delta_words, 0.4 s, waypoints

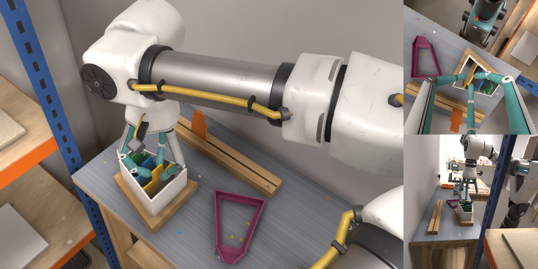R -60 549 379, -1 100 0, -76 -1 65, 20, tips 0 -17 200, 14 8 199, -14 9 199. Camera 1503, 3 76 65, 100 -4 0

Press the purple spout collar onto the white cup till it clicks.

R right 20 up 33 near 6 open 13t500492500i507504501m492504501
